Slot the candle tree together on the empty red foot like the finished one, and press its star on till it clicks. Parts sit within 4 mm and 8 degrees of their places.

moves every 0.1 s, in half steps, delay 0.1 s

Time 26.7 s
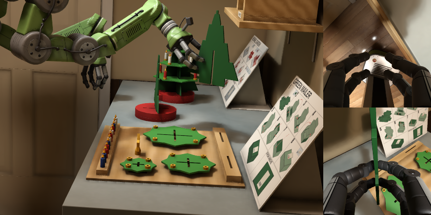C515 R537584699566560455443501418000t518493644i518507643m482507644r482493644e437577686 L437633799500600499576500435026t518521646i518479647m482479647r482521647e374590760

L498498502502498500500
hold
hold
hold
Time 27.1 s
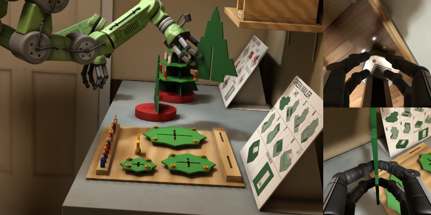C515 R536583702568560459447501415000t518493644i518507643m482507644r482493644e437576686 L437633800500600500577500437026t518521646i518479647m482479647r482521647e374590761

hold
hold
R498500498
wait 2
R498498498
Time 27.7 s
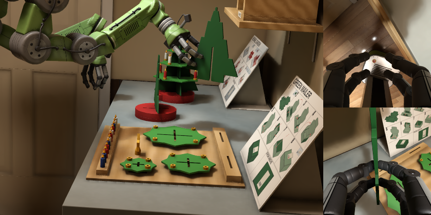C515 R536583702568560458447501415000t518493644i518507643m482507644r482493644e437576686 L437633800500600500577500436026t518521646i518479647m482479647r482521647e374590761

hold
B497502500
B487509501
B473517501
B461525501
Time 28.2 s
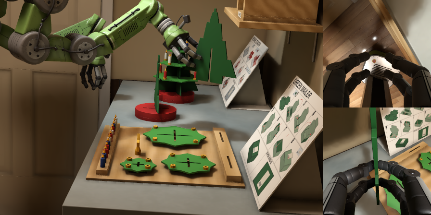C515 R534584702568561459447501415000t518493644i518507643m482507644r482493644e434576686 L434633800499600500577501437026t518521646i518479647m482479647r482521647e371590761

L484494500 B456529502
B455529502
B461525502
Rt500525484i500462471m500462472r500539470 B472518501
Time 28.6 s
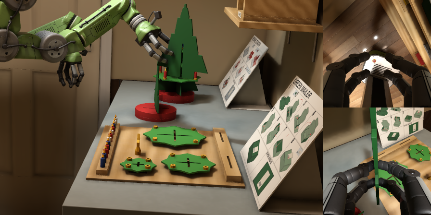C515 R508582703569560459448501415000t518493644i518507643m482507644r482493644e413576687 L409632801501600500578500437026t518521646i518479647m482479647r482521647e350590761

B486509500
hold
hold
hold
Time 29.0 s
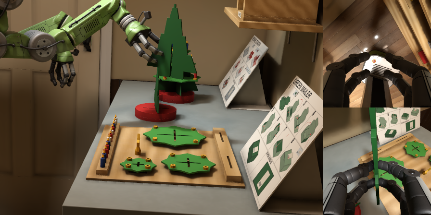C515 R503583704568560459448501415000t518492644i518506643m482507644r482493643e404577687 L404633801500600500578500437026t518521646i518479647m482479647r482521647e341590761

hold
hold
hold
hold
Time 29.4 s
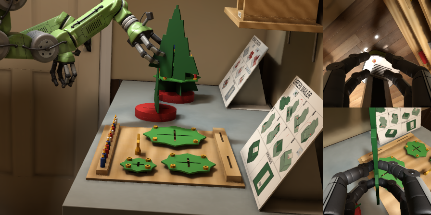C515 R503583703568560459448501415000t518492644i518506643m482507644r482493643e404576687 L404633801500600500578500437026t518521646i518479647m482479647r482521647e341590761

hold
hold
R494490514500494500500
R484480532500484500500 L496498498500498500500
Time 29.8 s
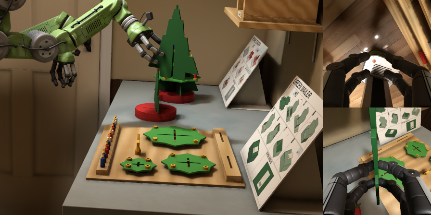C515 R504583704568561459448501414000t518492644i518506643m482507644r482493643e404576687 L404633801500600500578500437026t518521646i518479647m482479647r482521647e341590761

R476470554500476500500
R474464570500470500500
R472462580500466498500
R472466584500466500500 L500500500500498500500
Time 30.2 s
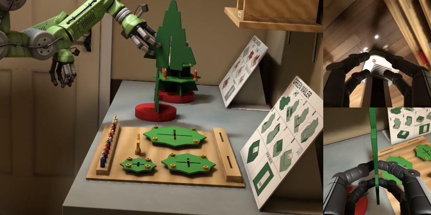C515 R499576717575560473465501406000t518492644i518506643m482507644r482493643e402575688 L404633801500600500578500438026t518521646i518479647m482479647r482521647e341590761

R470470586500464500500
R470476588502464500500
R472482586502466500500
R474488578502468500500
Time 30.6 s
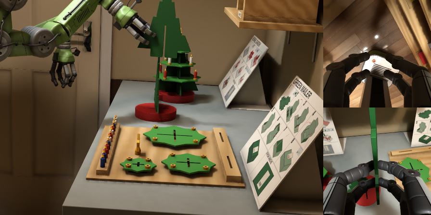C515 R493571736579561493490501400000t518492644i518506643m482507644r482493643e400573691 L404633801500600500579500438026t518521646i518479647m482479647r482521647e341590761

R480496562500474500500 L500498500500498500500
R486498542500482500500
R492498520502490500500
hold
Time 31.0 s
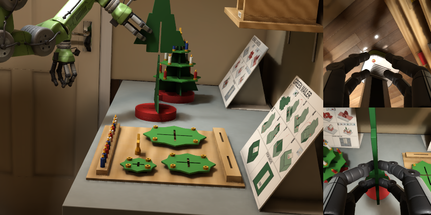C515 R490570749579561506507501400000t518492644i518506643m482507644r482493643e400573694 L404633801500600500579500439026t518521646i518479647m482479647r482521647e341590761

hold
hold
hold
L498500498
R500502498
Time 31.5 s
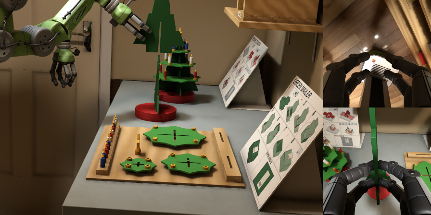C515 R490570749579561507507501400000t518492644i518506643m482507644r482493643e400573694 L404633801500600500579500439026t518521646i518479647m482479647r482521647e341590761

R500510496500502498500
R500516496e500520500 Le502498500
R498522498e500524502 Le502496500
R498528498
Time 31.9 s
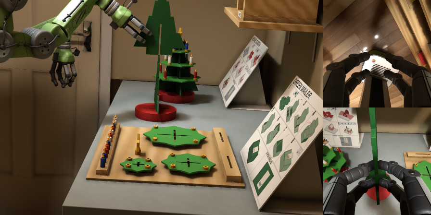C515 R490573749580560506507501400000t518492644i518506643m482507644r482493643e400575693 L404633801500600500579500439026t518521646i518479647m482479647r482521647e341590761

R498536498502500500500
R498546498
R498558498
R498566498
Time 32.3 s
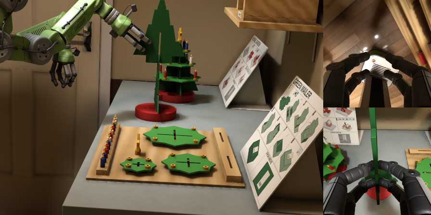C515 R490582749580560506506502400000t518492644i518506643m482507644r482493643e398580692 L404633801500600500579500439026t518521646i518479647m482479647r482521647e341590761

R500568498
R500562498
R498554498
R498544498
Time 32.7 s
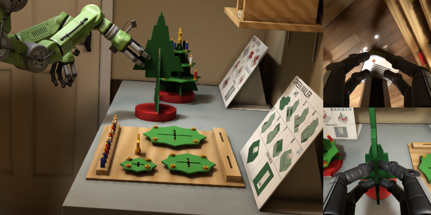C515 R490596749580560506506502400000t518492644i518506643m482507644r482493643e396586689 L404633801500600500579500439026t518521646i518479647m482479647r482521647e341590761

R498538498
R498536498
R498538498
R498546498
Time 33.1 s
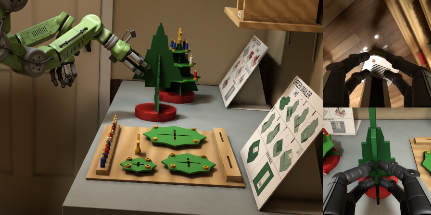C515 R490605749580560506506502400000t518492644i518506643m482507644r482493643e395590687 L404633801500600500579500439026t518521646i518479647m482479647r482521647e341590761

R498552498
R498552498
R498548498
R498542500
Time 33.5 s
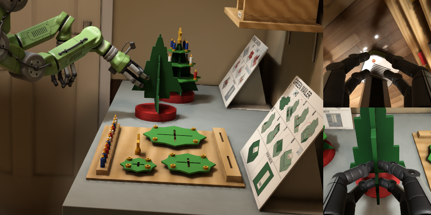C515 R490616749580560506506502400000t518492644i518506643m482507644r482493643e393593686 L404633801500600500579500439026t518521646i518479647m482479647r482521647e341590761

R498536500
R498526498
hold
hold
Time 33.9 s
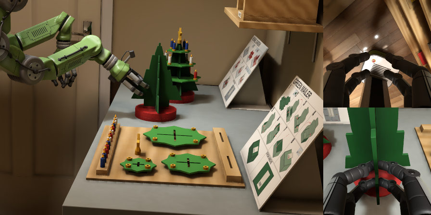C515 R490623749580560506506502400000t518492644i518506643m482507644r482493643e393596685 L404633801500600500579500439026t518521646i518479647m482479647r482521647e341590761

hold
hold
R498504500
R498510500500502500500
R498512500
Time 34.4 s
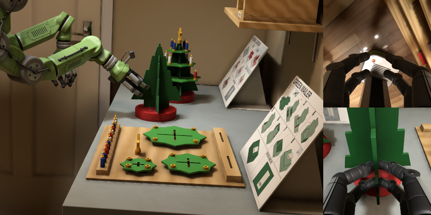C515 R490624749580560506506502400000t518492644i518506643m482507644r482493643e393596685 L404633801500600500579500439026t518521646i518479647m482479647r482521647e341590761

R498510500
R498506500
hold
hold
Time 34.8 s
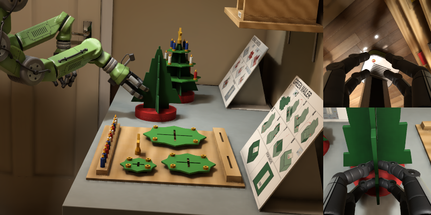C515 R490626749580560506506502400000t518492644i518506643m482507644r482493643e393596685 L404633801500600500579500439026t518521646i518479647m482479647r482521647e341590761

R498506498
R498512498
R500516498
R500514498t500519489i500470480m500470480r500532478
R498510498t500507497i500489495m500488495r500512494
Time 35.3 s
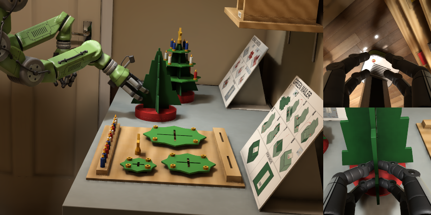C515 R490628749580560506506502400000t518492644i518506643m482507644r482493643e393597685 L404633801500600500579500439026t518521646i518479647m482479647r482521647e341590761

R498502498t500499500i500500501m500500501r500500501
Rt500499500i500501500m500501500r500499500
Rt500499500i500501500m500501500r500499500
Rt500499499i500502499m500502499r500499499
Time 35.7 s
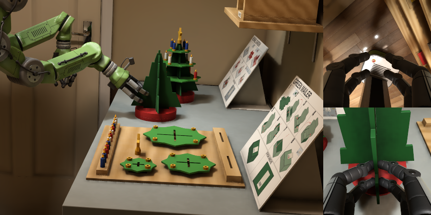C515 R490629749580560506506502400003t518490644i518509645m482509645r482491645e393597685 L404633801500600500579500439026t518521646i518479647m482479647r482521647e341590761

Rt500498499r500499499
hold
hold
Rt500501500
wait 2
R482486498t500499500i500502500m500502500r500498500
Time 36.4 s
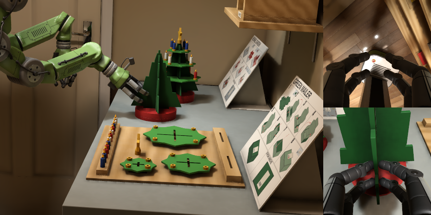C515 R490629749580560506506502400005t518489643i518510644m482511644r482490644e393597685 L404633801500600500579500439026t518521646i518479647m482479647r482521647e341590761

R464472496t500497501i500504501m500504501r500496501
R450460494t500493502i500508502m500507502r500492502
R446454490t500493502i500507502m500507502r500493502
R450450474500510506500t500493502i500507502m500507502r500493502
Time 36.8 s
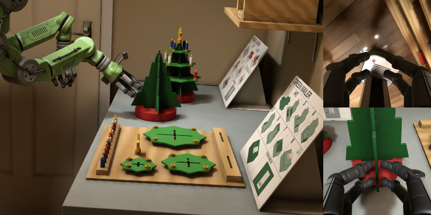C515 R482623748580560506506502400015t518484645i518515645m482516645r482485645e390597682 L404633801500600500579500439026t518521646i518479647m482479647r482521647e341590761

R460446452500520510500i500505501r500495501
R468440432500528516500t500497501e496484494 Le500498500
R474440416502534518500
R478442408504538520500m500501500
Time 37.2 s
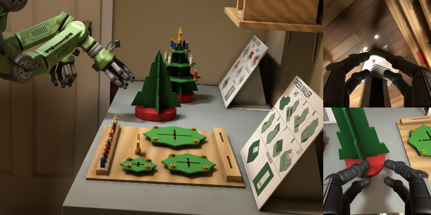C515 R474612737574567495491503400026t518479646i518521646m482521647r482479646e387593679 L404633801500600500579500439026t518521646i518479647m482479647r482521647e341590761

R482446402504540520500 L498498498
R486454398504540520500
R494464394506540520500
R506480390508538520500
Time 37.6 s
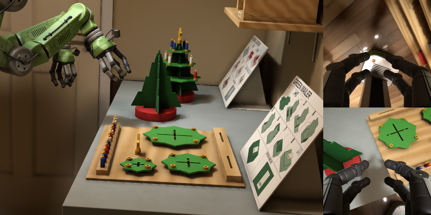C515 R470602716561577480464504407027t518478647i518521646m482522647r482479646e386587676 L404633801500600500579500439026t518521646i518479647m482479647r482521647e341590761

R517496388508536518500
R522510390508536516500
R526518392510534516500
R524522390510532514500
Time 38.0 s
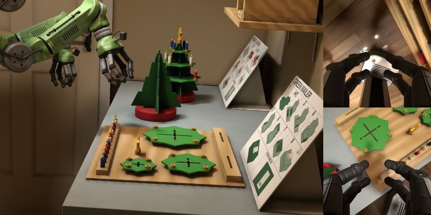C515 R473602693544585472441504419027t518478647i518521646m482522647r482478646e387583674 L404633801500600500579500439026t518521646i518479647m482479647r482521647e341590761

R521522388510532512500t500501500m500499500
R517518388510530512500
R496500494498502500500
hold
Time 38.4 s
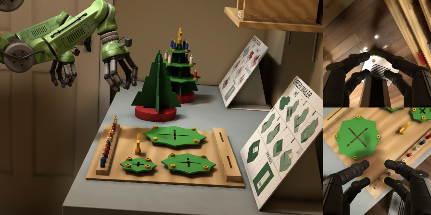C515 R476604683537589472433504425026t518479647i518521646m482521647r482478646e389583673 L404633801500600500579500439026t518521646i518479647m482479647r482521647e341590761

R498502496 L498502500
hold
hold
R498498498500500500500t500501500m500499500
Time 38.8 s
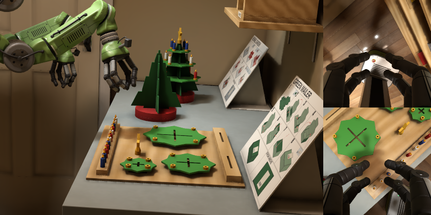C515 R476604683536588471433503426026t518479647i518521646m482521647r482478646e389583673 L404633801500600500579500439026t518521646i518479647m482479647r482521647e341590761

Rt500504499i500495499m500494499r500505499
hold
R498500498i500495499
Ri500497499m500498499r500503499
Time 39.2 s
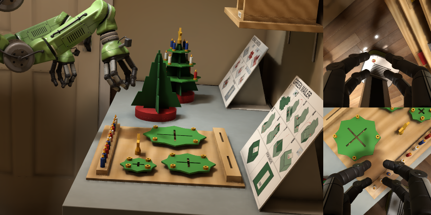C515 R475604683536589471433503426019t518483646i518518646m482516646r482482646e389583673 L404633801500600500579500439026t518521646i518479647m482479647r482521647e341590761

Rt500497501i500503501m500504501r500498501
R510500504m500505501r500496501
R526504512t500497501e532510514 Le500498500
R542506522e542506520
R552508526
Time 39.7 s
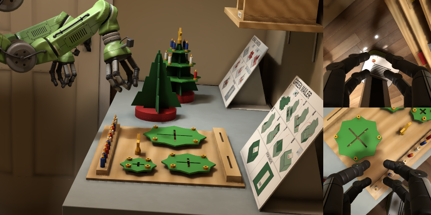C515 R478605684536589471433503426023t518480647i518519646m482519646r482480646e392584674 L404633801500600500579500439026t518521646i518479647m482479647r482521647e341590761

R560510530
R566516534
R554518508502504500500
R530520468506512504500
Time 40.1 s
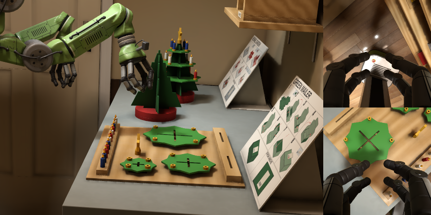C515 R491608690536589470433502426024t518480647i518520646m482520647r482479646e404583680 L404633801500600500579500439026t518521646i518479647m482479647r482521647e341589761

R502520430508518506500
R480518406510522508500
R470516396512524508500
R468516396512526508500
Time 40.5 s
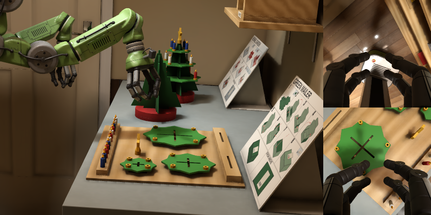C515 R493612678528592471424502435024t518480647i518520646m482520647r482479646e407584677 L404633801500600500579500439026t518521646i518479647m482479647r482521647e341589761

R468518396510526510500
R468518396510524510500
R468516396510524508500
R468516396510524506500
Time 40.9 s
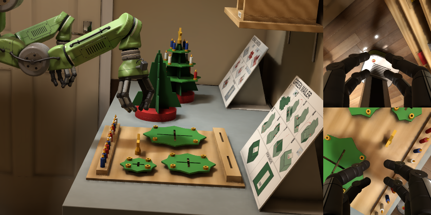C515 R486616656517596476413502450024t518480647i518520646m482520647r482479646e404584670 L404633801500600500579500439026t518521646i518479647m482479647r482521647e341589761

R468518394512524506500
R468516394512526506500
R468516396512526506500
R468516396512524506500
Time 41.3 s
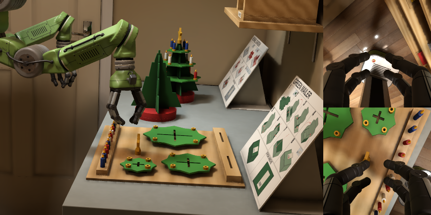C515 R480620633508598483406502467024t518480647i518520646m482520647r482479646e404584663 L404633801500600500579500439026t518521646i518479647m482479647r482521647e341589761

R468516394512524504500
R468516396512524504500
R466516398512524504500
R468514400510524502500
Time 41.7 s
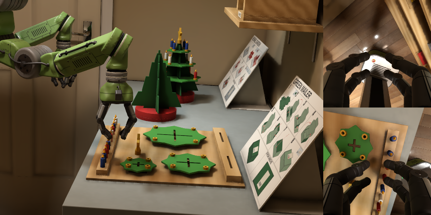C515 R473624611502600492401501485024t518480647i518520646m482520647r482479646e408583653 L404633801500600500579500439026t518521646i518479647m482479647r482521647e341589761

R472512416508520500500
R478510438506514500500
R488504464504508500500
hold
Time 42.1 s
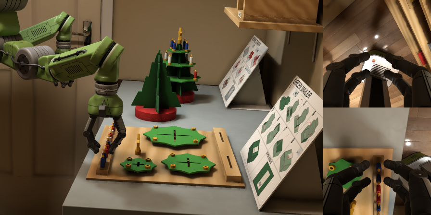C515 R468628593500600500400500499024t518480647i518520646m482520647r482479646e411581643 L404633801500600500579500439026t518521646i518479647m482479647r482521647e341589761

hold
R496498502
Rr500501500
R498510502
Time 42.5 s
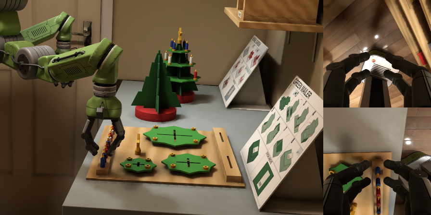C515 R467628591500600500400500501024t518480647i518520646m482520647r482479646e411581642 L404633801500600500579500439026t518521646i518479647m482479647r482521647e341589761

R498528506498500500500t500501500m500499500r500499500
R496542506i500499500r500500501
R496542502t500505498i500494498m500494498r500505498
R498528502t500502500i500498500m500498500r500502500
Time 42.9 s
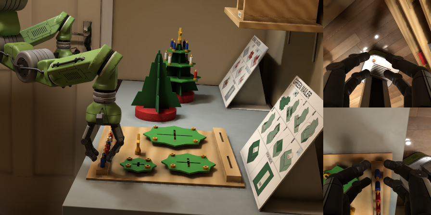C515 R467633592500600500400500501023t518481647i518520646m482519647r482479646e411584643 L404633801500600500579500439026t518521646i518479647m482479647r482521647e341589761

R498512500t500502499i500498499m500497499r500503499
Rt500504499i500495499m500494499r500505499
Rt500501500i500500501m500499500r500500501
Rt500503499i500496499m500496499r500504499
